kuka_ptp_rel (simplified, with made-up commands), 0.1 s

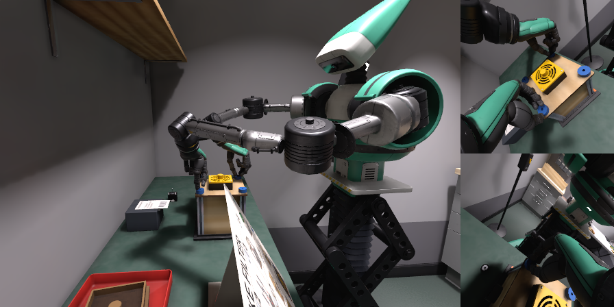R joints 91 30 -98 87 120 -106 -125, 375 -109 186, -2 -2 -100, -100 -9 2, 7, tips 15 35 124, 24 56 125, 6 57 125, -10 40 66, -21 39 60. L joints 76 25 -72 68 105 -78 -62, 517 32 193, -1 1 -100, 19 98 1, 13, tips 12 -32 125, 24 -59 125, 6 -60 126, -10 -40 66, -22 -39 59. Torso joints 367. Base. Camera 479 788 450, -8 -98 -21, -100 8 0

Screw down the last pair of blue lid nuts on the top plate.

R: PTP_REL {A1 -0.90, A2 3.57, A3 1.17, A4 2.19, A5 1.20, A6 5.02, A7 8.27}
R: GRIP(8.1)
L: PTP_REL {A1 0.00, A2 3.27, A3 -1.36, A4 6.52, A5 -6.43, A6 5.63, A7 15.22}
L: GRIP(9.4)
L: SET_thumb({thumb_x 0.4, thumb_y -0.9, thumb_z 0.1})
